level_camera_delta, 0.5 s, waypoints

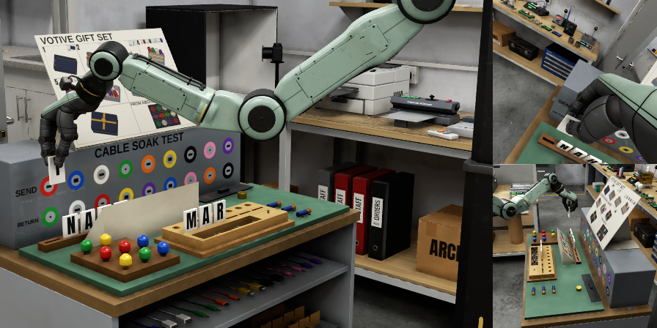R -419 402 1698, -12 98 -13, -74 0 67, 1, tips 19 45 148, 31 65 150, 9 66 150, -13 50 68. Base. Camera 627, 0 24 97, 100 -1 0

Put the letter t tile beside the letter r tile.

R591469531500500499499t502515495i499492497m499494497r499502499 B500500500
